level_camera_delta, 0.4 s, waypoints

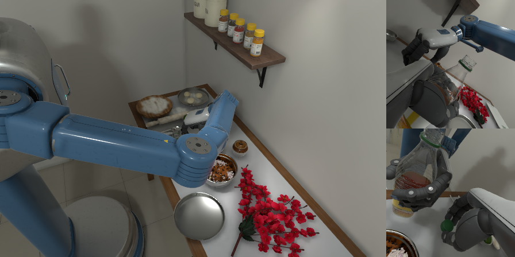R 12 851 854, -1 100 -1, -94 -1 35, 26, tips 22 44 176, 33 94 178, 9 89 177, -14 61 79, -31 59 72. L -38 806 694, 68 26 -69, -71 0 -70, 27, tips 24 -45 171, 29 -100 175, 5 -88 175, -17 -100 172, -39 -119 155. Camera 958, 0 67 74, 100 0 0

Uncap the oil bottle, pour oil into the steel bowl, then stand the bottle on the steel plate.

R500567500501506498485t502521494i498489497m500492496r500501500l501500501 L500501500499500501485t504465488i500517497m500510496r500506499l500501500
